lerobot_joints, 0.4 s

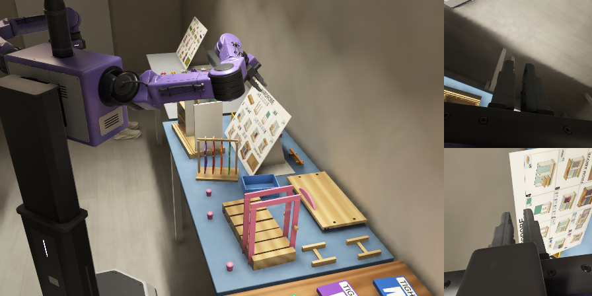R joints 141 77 43 113 34 93 -42, 543 -457 381, 50 -42 -76, -59 48 -65, 16. L joints 135 78 53 112 -41 -114 40, 441 370 349, 0 -1 -100, 50 87 -1, 14. Torso joints 828. Base. Camera -869 -1045 962, 77 41 -49, 47 -88 1
{"right_j1.pos": 141.4, "right_j2.pos": 76.6, "right_j3.pos": 43.2, "right_j4.pos": 113.2, "right_j5.pos": 34.2, "right_j6.pos": 93.3, "right_j7.pos": -41.8, "right_grip.pos": 17, "left_j1.pos": 135.3, "left_j2.pos": 77.5, "left_j3.pos": 52.9, "left_j4.pos": 112.5, "left_j5.pos": -41.1, "left_j6.pos": -114.0, "left_j7.pos": 39.7, "left_grip.pos": 14, "t1.pos": 827.7, "forward.pos": 0.0, "left.pos": 0.0, "turn_left.pos": 0.0}

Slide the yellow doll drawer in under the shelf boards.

{"right_j1.pos": 141.6, "right_j2.pos": 76.8, "right_j3.pos": 43.3, "right_j4.pos": 113.2, "right_j5.pos": 34.4, "right_j6.pos": 93.7, "right_j7.pos": -41.8, "right_grip.pos": 17, "left_j1.pos": 135.3, "left_j2.pos": 77.3, "left_j3.pos": 52.9, "left_j4.pos": 112.5, "left_j5.pos": -41.1, "left_j6.pos": -113.9, "left_j7.pos": 39.9, "left_grip.pos": 14, "t1.pos": 827.7, "forward.pos": 52.4, "left.pos": -5.7, "turn_left.pos": -12.7}
